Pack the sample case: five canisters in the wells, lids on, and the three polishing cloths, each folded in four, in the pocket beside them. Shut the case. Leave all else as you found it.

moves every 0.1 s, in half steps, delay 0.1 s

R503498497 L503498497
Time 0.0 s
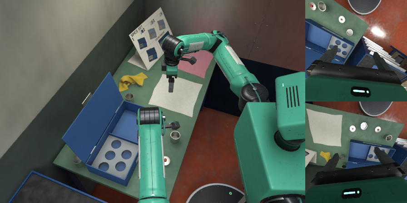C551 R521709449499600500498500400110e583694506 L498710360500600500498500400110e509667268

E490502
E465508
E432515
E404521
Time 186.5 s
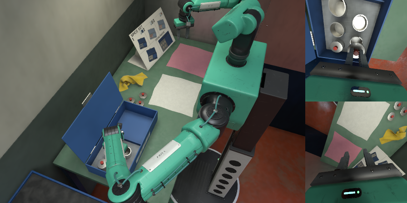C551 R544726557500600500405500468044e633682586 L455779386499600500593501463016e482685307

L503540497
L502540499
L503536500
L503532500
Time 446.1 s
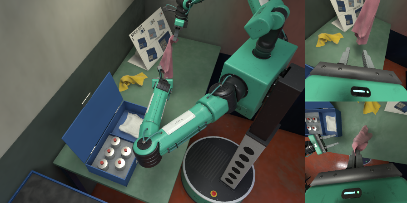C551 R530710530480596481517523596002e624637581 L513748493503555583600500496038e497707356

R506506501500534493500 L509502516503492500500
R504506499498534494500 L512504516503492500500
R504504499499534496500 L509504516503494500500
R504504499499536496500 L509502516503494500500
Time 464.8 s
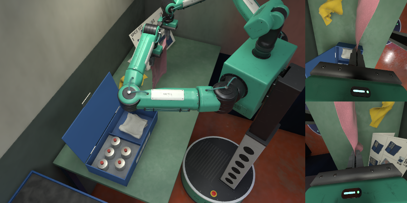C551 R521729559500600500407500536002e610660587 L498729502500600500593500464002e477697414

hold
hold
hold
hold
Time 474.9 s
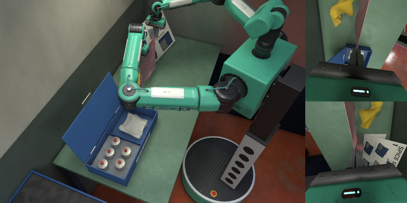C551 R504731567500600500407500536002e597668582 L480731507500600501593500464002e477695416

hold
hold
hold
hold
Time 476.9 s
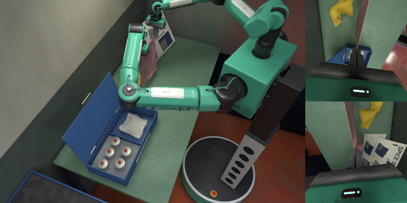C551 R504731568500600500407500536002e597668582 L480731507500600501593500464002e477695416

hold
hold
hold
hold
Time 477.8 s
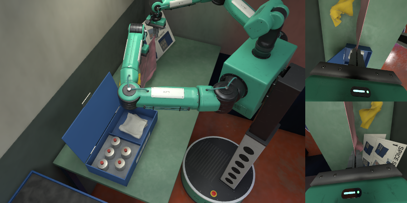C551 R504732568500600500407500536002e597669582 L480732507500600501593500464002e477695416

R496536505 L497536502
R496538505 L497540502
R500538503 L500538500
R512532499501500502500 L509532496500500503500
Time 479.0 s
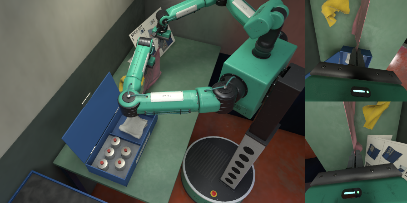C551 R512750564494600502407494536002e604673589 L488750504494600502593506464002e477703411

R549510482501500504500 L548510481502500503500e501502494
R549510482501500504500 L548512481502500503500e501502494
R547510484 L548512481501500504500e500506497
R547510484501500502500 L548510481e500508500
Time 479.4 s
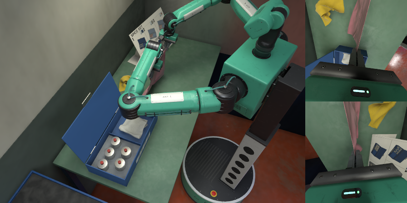C551 R522752561491600504407491536002e611671592 L497752500492600504593509464002e477703409

R547510484502500503500 L546510482501500504500e501506504
R549510482501500504500 L548510481e500502503
R549508482501500504500 L548510481502500503500e502506506
R549510482 L548510481
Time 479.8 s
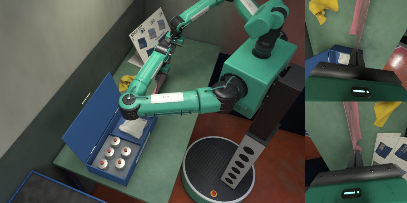C551 R531754557489599505407488536002e617670595 L507754496489599504593512464002e477704409

R549514482501500502500e520496508 L546514482500500503500
R546524482e519498509 L546524482500500503500
R544530483 L544530483
R544536483 L544534483
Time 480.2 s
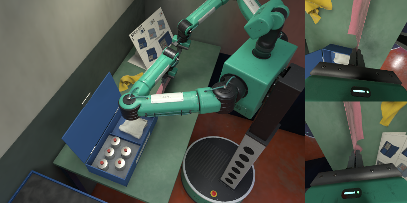C551 R540758554487599505408486536002e621669597 L516758493487599505592514464002e478706410

R546538482 L543538482
R546536482 L545538480
R544536483 L543536482
R544538483 L544536483
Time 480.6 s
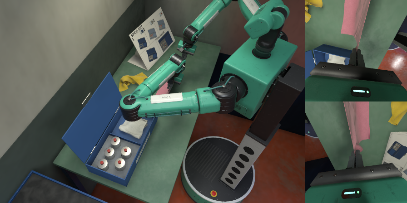C551 R549766550487599505408486535002e624672599 L525766490487599505592514464002e478711412

R543538484 L543536484
R543538484 L542538483
R540536484e505518507 L540538484
R538538485e501518504 L537540483
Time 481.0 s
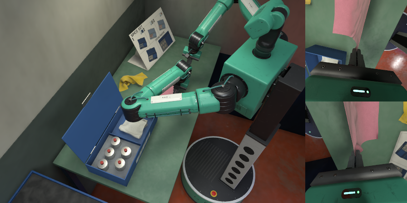C551 R558774547487599505408486536002e625676601 L534774486487599505592514464002e479718415

R535538487 L534538486
R535538487 L534538486
R532538487 L534538486e509528513
R534540486 L536540485e509528513
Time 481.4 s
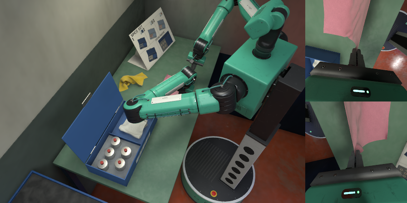C551 R565783544487599505408486536002e625681602 L541783484487599505592514464002e481725418

R534536486e510544510 L534538486e508528511
R529530489e515548511 L528530488
R521520492e517540510 L520520491
R510510497 L513510494
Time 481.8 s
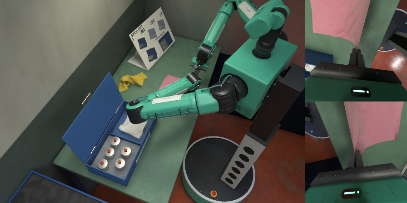C551 R572791541487599505408486536002e627690603 L547791481486599505592514464002e483731421

L505504497
R502498499
hold
hold
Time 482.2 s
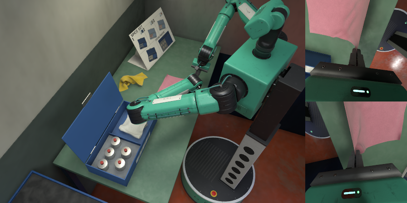C551 R573793541487599505408486536002e628693604 L549793480487599505592514464002e483733421

hold
hold
R491496504498500497500 L491496501498500497500
R480494509497500492500 L480494507497500492500
R468490513496500488500 L466492512495500486500
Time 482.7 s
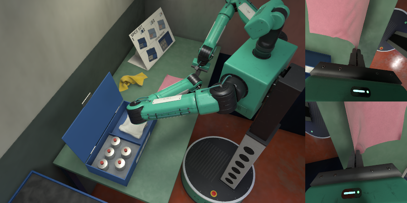C551 R572792541488599505407487536002e628692604 L548792481488599504592513464002e483732421

R459488515494500485500 L456490514493500483500
R454486518493500483500 L454488515493500483500
R454488518493500483500 L454488518493500483500
R458494517495500486500e464500484 L454496518495500486500
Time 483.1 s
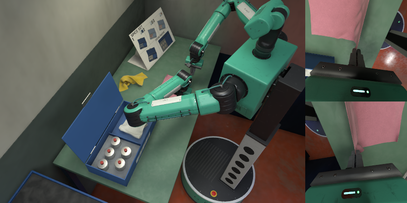C551 R565791544498600501407498536002e622690602 L541791484497600501593503464002e481726414

R462502515496500491500e468504486 L454502518497500490500
R462506515497500492500 L451506518496500491500
R463508517497500492500 L451508518497500492500
R461508518497500492500 L451510518497500492500
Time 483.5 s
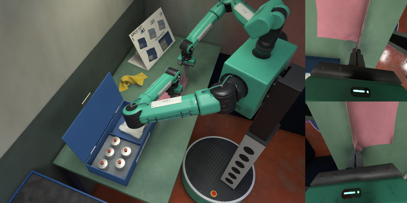C551 R556791548508600497407508536002e616691599 L530791488507600497593492464002e481723410

R463510517497500492500 L451510518497500492500
R464510515497500492500 L453510516497500492500
R464512515497500492500 L454512518497498492500
R468516513496500491500 L462516515496500491500
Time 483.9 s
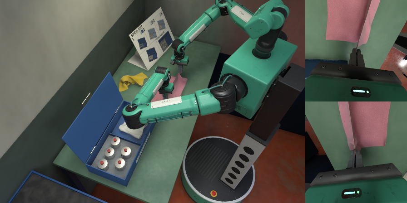C551 R546793552515599494408516536002e610695596 L518793492515599494592484464002e480723409

R470520514496500488500 L466520512495500489500
R472524512495500486500 L470524509495500486500
R473524514495500486500 L471526508495500486500
R473526514495500486500 L473526510494500487500
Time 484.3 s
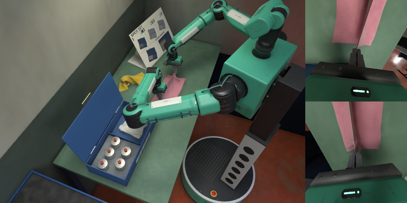C551 R539797554522597491410524536002e603701591 L511797495522597492591477465002e481725411

R473524514496498488500 L473524510494500487500
R475524513496498488500 L473524510495500486500e502510528
R476524512496500488500 L473524510495500486500
R481520511497500490500 L479520508495500489500
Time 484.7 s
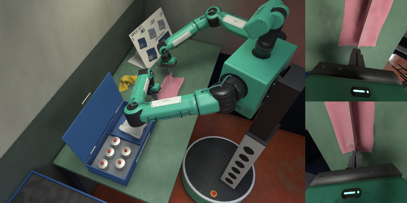C551 R532804557534593487413536534002e595709585 L504803498533593487587464466002e482728415

R486518508497500492500 L483518504496500491500
R487518506497500492500 L487518502497500492500
R490518507497500492500 L488518504497500492500
R489518508497500492500 L486518505495500493500
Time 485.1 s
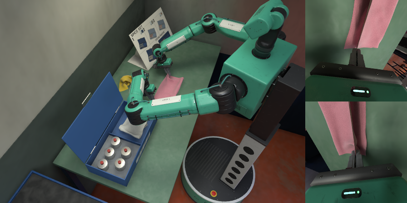C551 R528808558540590484416543533002e589715578 L500808500541590485584456467002e482730419

R489516508497500492500 L486518505495500493500
R492512506498500494500 L490514503497500495500
R496508505499500496500 L493508500498500497500
L497504500499500498500
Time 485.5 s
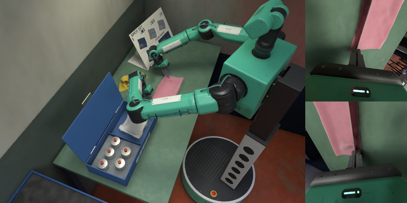C551 R525812560546587482419549532002e584721571 L497812501545587482581451469002e484733423

L502500499
R506498501
hold
R504498502500500500520 L502500499500500500520
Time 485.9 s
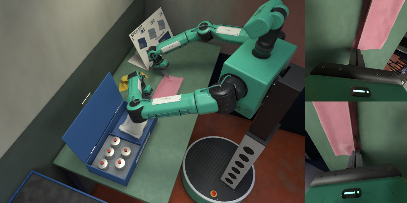C551 R524813560546587482419550532002e583722569 L496812501546587482581451469002e484733424

hold
R503498500 L502498499
hold
hold
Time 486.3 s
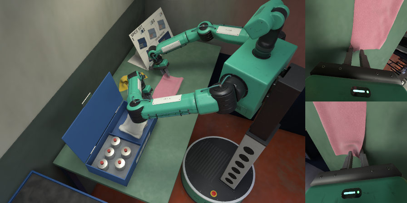C551 R525812560546587482419550532021e583722569 L496812501546587482581451468021e484733424

hold
R502500499
R500498500 L500500500
hold
R500498500502500503500 L500500500500500503500
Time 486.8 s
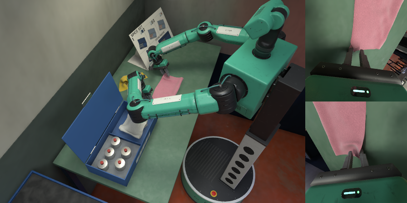C551 R524812560547587482419550532022e583723569 L496812501546587482581450468021e484733424

R498500501504500509500 L498500501502500506500
R493500505508500519500 L495502503506500515500
R487500506510500527500 L490502507509500523500
R484502509511500529500e521472529 L486502508510500527500
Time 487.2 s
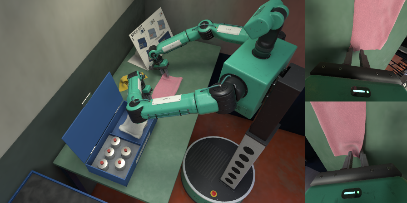C551 R523813561540590485416543533022e585720572 L495812501542590484583456468021e483732423

R481500508510500527500 L483500507511500529500
R477498509510500525500 L479498508511500529500
R477496509508500521500 L479494508511500526500
R482480506507500520500 L485478506509500523500
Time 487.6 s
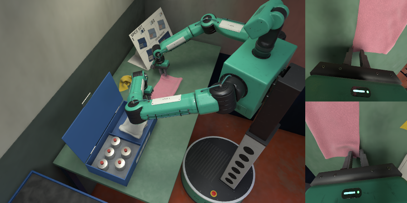C551 R518813563521598493409522536022e589714578 L490813503522597491591477465022e482729420

R491462504506500518500 L491460504507500520500
R498446504507500517500 L498444504507500517500
R503438500506500515500 L503440500506500515500
R503444500505500514500 L503448500505500514500
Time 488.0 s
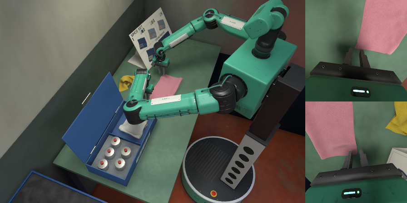C551 R515806564507600498407508536022e592707583 L488805504507600497593493464022e481725416

R503462500503500510500 L502466499503500508500
R502480499 L503482500
L503494500
hold
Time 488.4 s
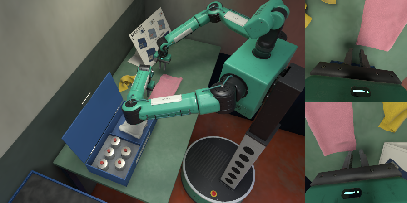C551 R515798564500600500407500536022e596700587 L488798504500600500593500464022e480721414

hold
R507498495500496500520 L503498500500496503520
R509498491500492500500 L503498500500492503500
R511498487500486500500 L504498499500484500500
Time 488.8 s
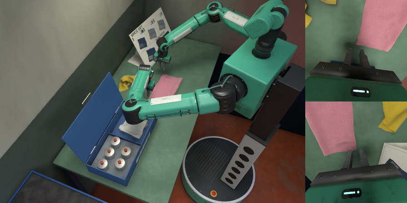C551 R515798563500600500406500535030e596700587 L488798504500600500594500465032e480721414

R513498481500480500500 L504498499500478500500
R518498473500474500500 L503498500500472500500
R520498469500470500500 L504498502500466500500
R521500468500466500500e495492496 L506500501500464500500
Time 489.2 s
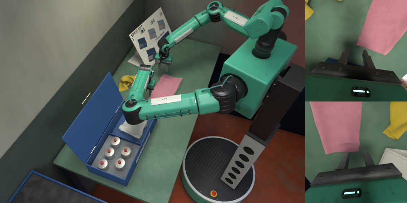C551 R517797559500600500402500521042e597699587 L488798504500600500598500480042e480722414

R521500468500466500500e495494496 L506500501500464500500
R520498466500468500500 L504498502501464502500e500500507
R523496467500468500500 L504498502501466502500
R521496468500466500500 L504498502500466500500
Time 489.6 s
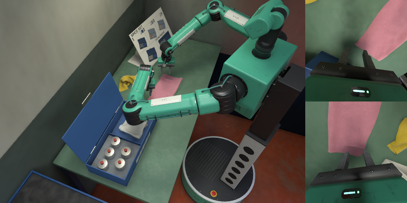C551 R521798552500600501400500496042e596697587 L488798504500600500600500508042e480722414

R521500468500466500500 L506500501500464500500
R520500466499468498500 L504498502500464500500
R521498468499468498500 L504500502500466500500
R521498468498466501500 L506500501500466500500
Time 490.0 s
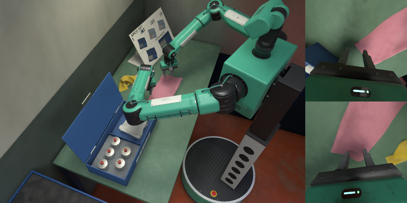C551 R525798545500600501404500471042e596697587 L489798505500600500594500534042e480724414

R523498467498466501500 L507502500500464500500
R521498468500468500500 L506500501500464500500
R520498466500468500500 L506500501500466500500
R516500464500468500500 L506502501500466500500
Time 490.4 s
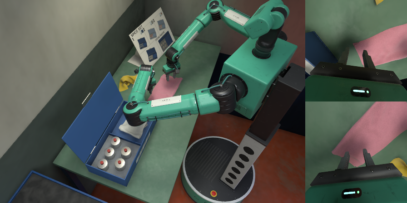C551 R529798538500600500415500448042e596696586 L489799505500600500581499558042e481725414

R511500463500470500500 L507504503499466498500
R503502456500472500500 L507502503499464498500
R497504451500474500500 L506500501500464500500
R489506446501476502500e462508463 L506502501500466500500
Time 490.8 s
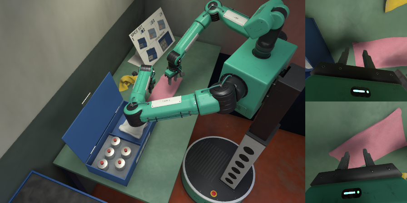C551 R531798529500600500429500430042e592697584 L490799506501600500563499578042e482727415

R484506443501476502500 L506502501500468500500
R481506442503476500500 L506504501502472499500
R481508442503478500500 L506506501502478499500
R482506444501478502500 L506506501500486500500
